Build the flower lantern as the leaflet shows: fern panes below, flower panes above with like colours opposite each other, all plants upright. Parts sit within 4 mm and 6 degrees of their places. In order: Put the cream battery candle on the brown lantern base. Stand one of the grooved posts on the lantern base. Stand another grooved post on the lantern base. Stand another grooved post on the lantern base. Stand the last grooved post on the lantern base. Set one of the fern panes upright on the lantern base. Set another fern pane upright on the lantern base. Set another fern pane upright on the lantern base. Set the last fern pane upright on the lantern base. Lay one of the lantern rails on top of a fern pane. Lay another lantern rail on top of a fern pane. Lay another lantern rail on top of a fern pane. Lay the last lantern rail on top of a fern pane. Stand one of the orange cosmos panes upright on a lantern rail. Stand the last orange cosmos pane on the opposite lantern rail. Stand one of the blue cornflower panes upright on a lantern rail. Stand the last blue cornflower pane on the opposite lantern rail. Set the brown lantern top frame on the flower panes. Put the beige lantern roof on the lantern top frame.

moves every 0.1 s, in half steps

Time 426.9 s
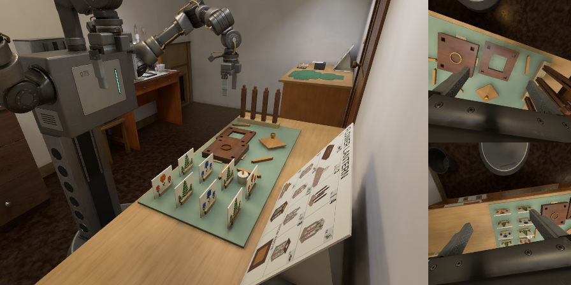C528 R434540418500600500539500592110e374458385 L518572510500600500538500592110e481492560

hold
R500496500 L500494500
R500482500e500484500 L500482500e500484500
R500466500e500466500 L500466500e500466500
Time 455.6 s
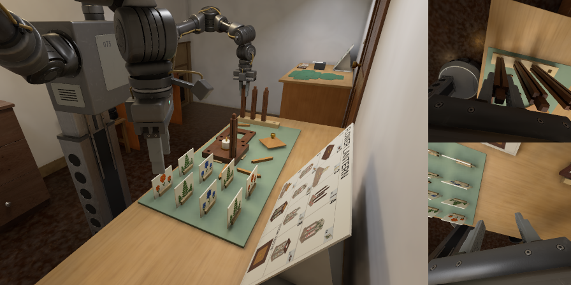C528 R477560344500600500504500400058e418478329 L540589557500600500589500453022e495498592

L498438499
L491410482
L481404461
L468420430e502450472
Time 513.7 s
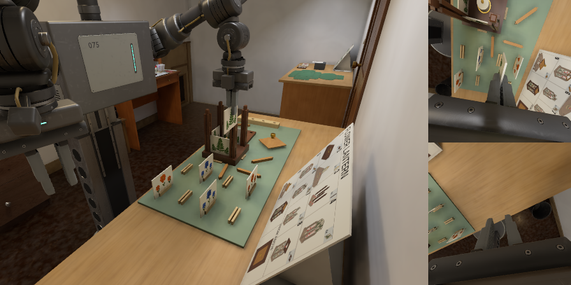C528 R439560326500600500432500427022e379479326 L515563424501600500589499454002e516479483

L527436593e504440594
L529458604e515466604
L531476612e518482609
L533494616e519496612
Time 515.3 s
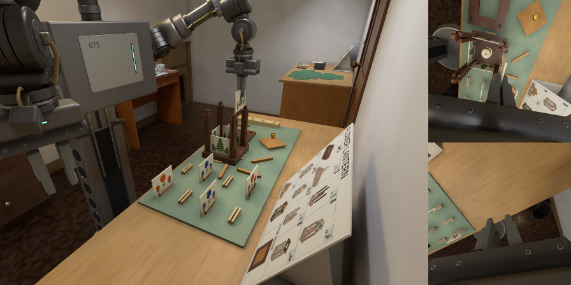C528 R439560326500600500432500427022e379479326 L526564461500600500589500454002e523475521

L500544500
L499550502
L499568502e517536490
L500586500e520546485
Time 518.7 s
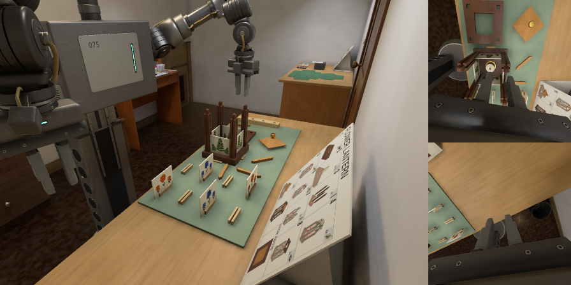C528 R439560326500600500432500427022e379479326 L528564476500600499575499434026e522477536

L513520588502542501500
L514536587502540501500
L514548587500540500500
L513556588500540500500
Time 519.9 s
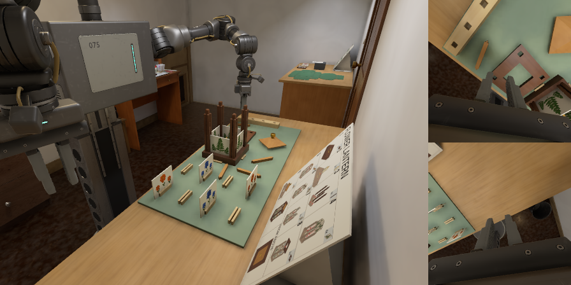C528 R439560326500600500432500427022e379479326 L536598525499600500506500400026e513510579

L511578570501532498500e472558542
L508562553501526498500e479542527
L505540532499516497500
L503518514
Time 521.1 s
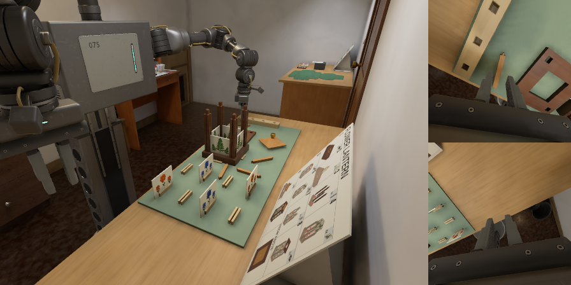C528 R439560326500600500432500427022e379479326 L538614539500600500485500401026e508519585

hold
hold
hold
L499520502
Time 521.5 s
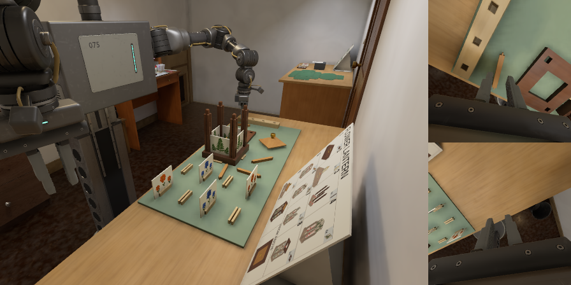C528 R439560326500600500432500427022e379479326 L538614538500600500485500401026e509519585

L501540503
L501554503
Re500500500 L502552501500502500500e509520489
L500536500
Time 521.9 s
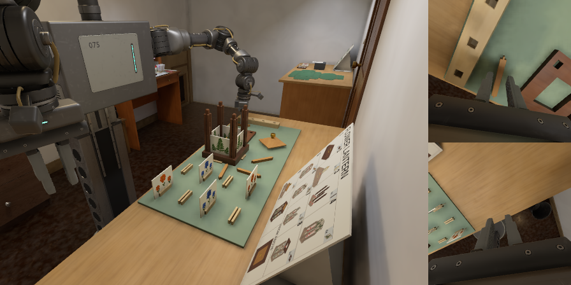C528 R439560326500600500432500427022e379479326 L538623539499600500484500401026e511522583

L499518502
L500504500
hold
hold
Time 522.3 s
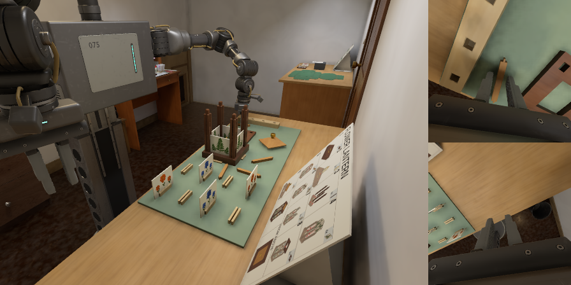C528 R439560326500600500432500427022e379479326 L538625539500600500484500401026e511523583

L500500500500500500474
hold
hold
hold
hold
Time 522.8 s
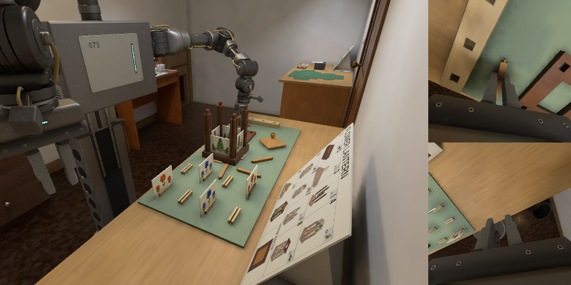C528 R439560326500600500432500427022e379479326 L538625539500600500484500401011e511523583

hold
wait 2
L498474499
L497444493
L495418479500502500500
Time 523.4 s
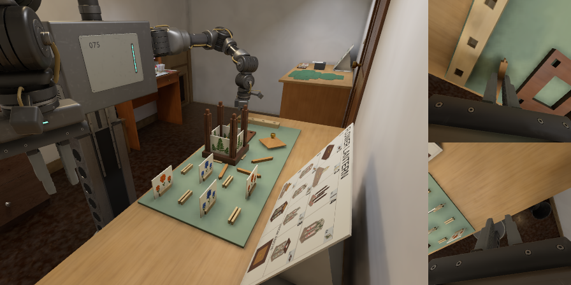C528 R439560327500600500432500427022e379479326 L538619538500600499484499401011e510522584

L490406464500506500500
L487404451502508501500
L484404441502510501500
L482410433502510501500e529452464
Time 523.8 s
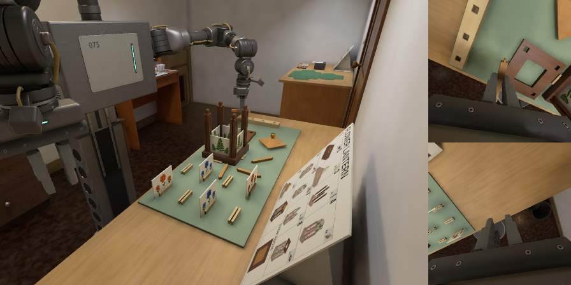C528 R439560326500600500432500427022e379479326 L535600528500600500478500402011e511517582

L480412429500510500500e531434451
L480414426500510500500e530420445
L478418425501512503500e526416443
L478420422501512503500e523412434
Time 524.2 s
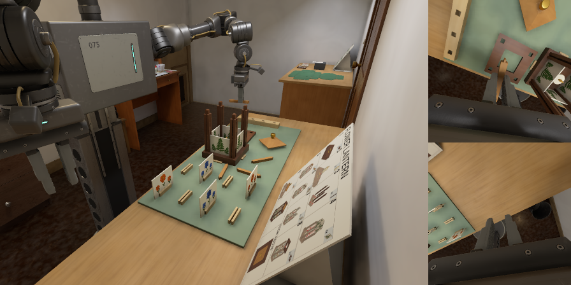C528 R439560326500600500432500427022e379479326 L531585516500600500472500404011e516503573

L479422421500512500500e516412429
L476424417500512500500e514420425
L475430416499514502500e511432426
L475436411499514502500e509436419
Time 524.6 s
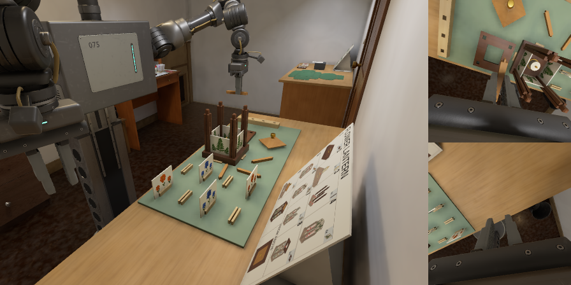C528 R439560326500600500432500427022e379479326 L526569498500600500463500407011e519487558

L474446406499514502500e501428412
L474472406500514500500e504442404
L475498408500514500500e510466406
L482526437
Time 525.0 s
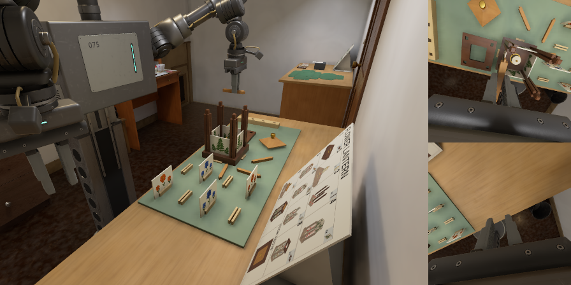C528 R439560326500600500432500427022e379479326 L521565480500600501455501411011e521476540

L491538467499504502500
L498530492497502501500
hold
L499502502
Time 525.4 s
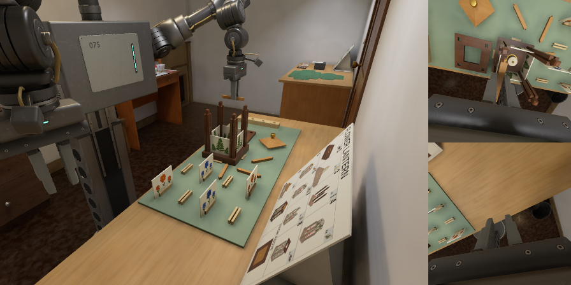C528 R440560327500600500432500427022e379479326 L521570478500600500453500412011e523479535

hold
hold
L502516501
L503532502
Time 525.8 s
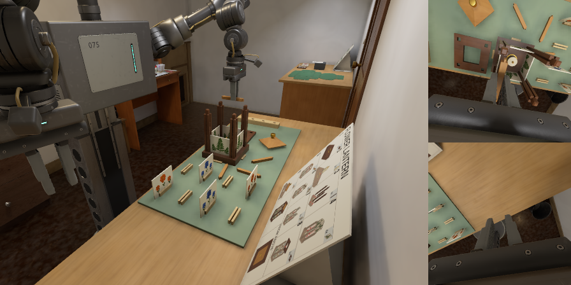C528 R439560326500600500432500427022e379479326 L521571477500600500453500412011e523479535

L502542501
L500542500
L500544500
L500552500
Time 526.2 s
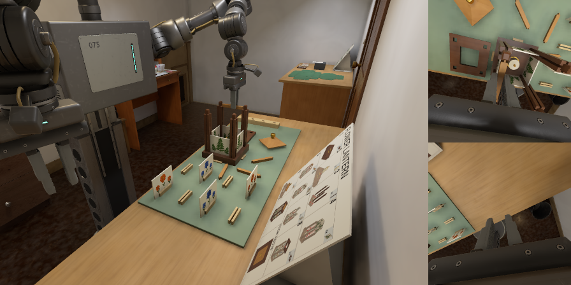C528 R439560326500600500432500427022e379479326 L521580477500600500453500412011e526485533

L500572500e518540481
L500586500e522560481
L500584500e523572487
L500572500e519564493
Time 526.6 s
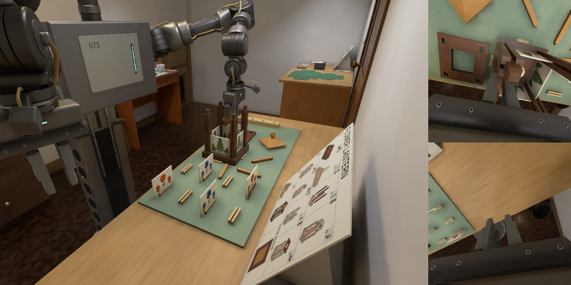C528 R439560326500600500432500427022e379479326 L521596477500600500453500411011e530496530

L500544500e511540495
L499522502
hold
hold
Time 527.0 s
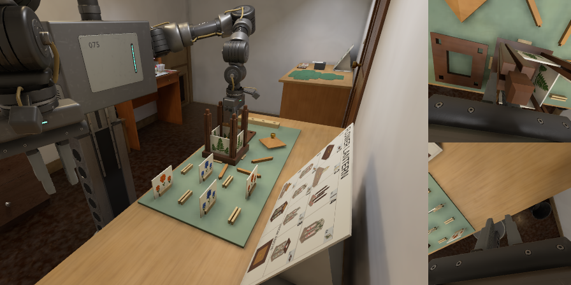C528 R439560326500600500432500427022e379479326 L521600477500600500453500412011e532501530

hold
L500500500500500500515
hold
hold
hold
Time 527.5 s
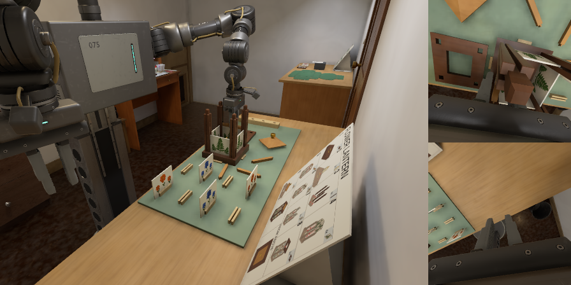C528 R439560326500600500432500427022e379479326 L521600477500600500453500412026e532501529

L500496500
L500470500
L500438500
L501406496
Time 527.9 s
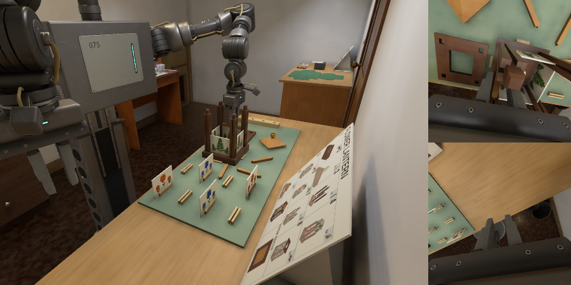C528 R439560326500600500432500427022e379479326 L521597477500600500453500412026e531497531

L502388489
L506382477e472420495
L511388459
L517408432502502501500
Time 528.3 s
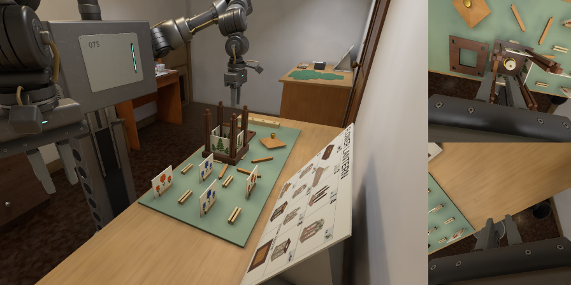C528 R439560327500600500432500427022e379479326 L522573473500600499453500412026e526483531

L521438411502504501500
L525480394
L527518388500504500500
L524552396500504500500
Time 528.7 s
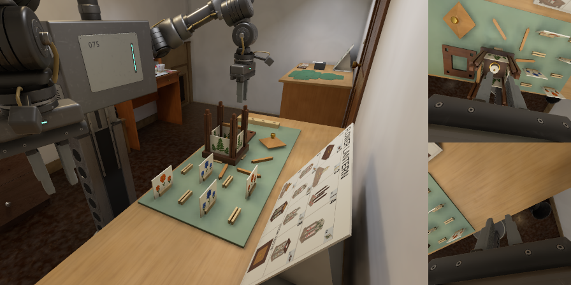C528 R439560326500600500432500427022e379479326 L527566454499600500451500413026e525479513

L525572406498504499500e503544399
L521588418
L517596427498504499500
L515606438
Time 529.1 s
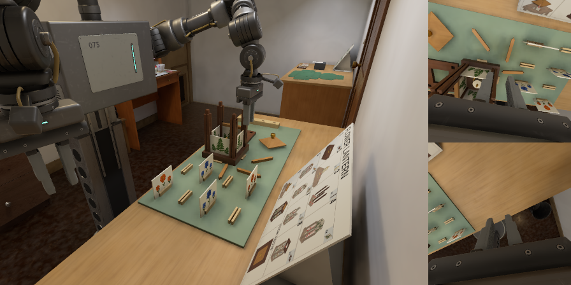C528 R439560326500600500432500427022e379479326 L531582437499600500449500414026e525489494

L514612447
L511618459
L507616471
L504600483
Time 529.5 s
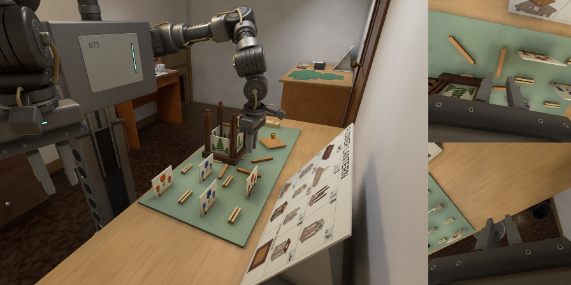C528 R439560326500600500432500427022e379479326 L533604428499600500449500414026e525506482

L502576494
L501544498
Le497506493
hold
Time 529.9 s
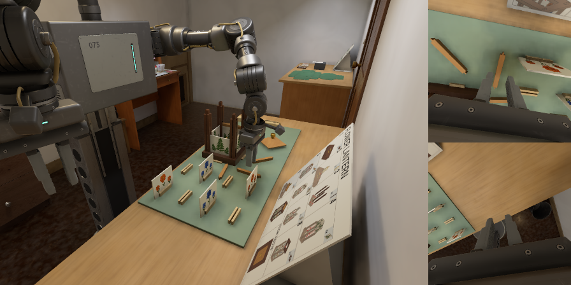C528 R439560326500600500432500427022e379479326 L533614427499600500449500414026e525513479

hold
L499500502500502500500
hold
hold
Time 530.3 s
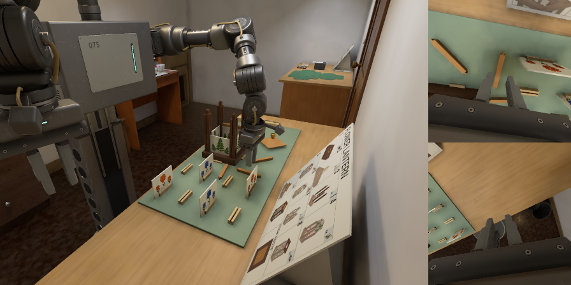C528 R439560326500600500432500427022e379479326 L533614427500600500448500415026e525512479

L500520500
L500540500500498500500
L500556500
L501552498
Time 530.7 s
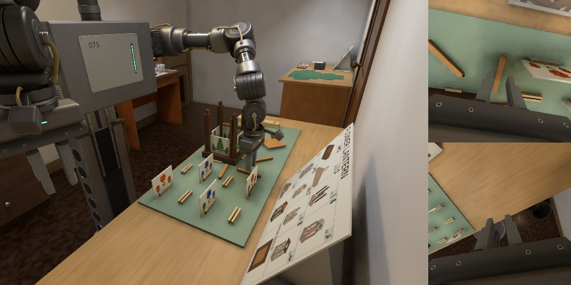C528 R439560326500600500432500427022e379479326 L533620427500600500449500414026e525517478

L500538500
L500518500
L502506501
hold
